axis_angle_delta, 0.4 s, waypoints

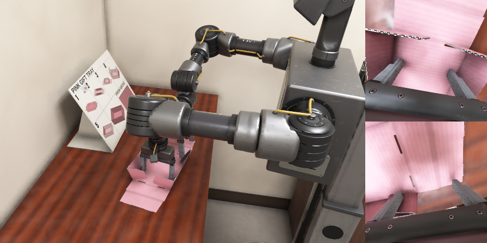R 438 -108 29, -10 1 -100, -2 -100 0, 110. L 497 65 14, 0 0 -100, 100 -2 0, 97. Base. Camera 166 918 830, 23 -81 -54, -95 -31 6

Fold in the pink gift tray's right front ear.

right position: 1.5 -1.6 1.0; rotation: -0.75 -0.03 -0.66 0.7
left position: 0.0 0.1 -0.7; rotation: 0.13 0.85 -0.51 0.3; gripper: 9.7
base: 0.0 0.0 0.0
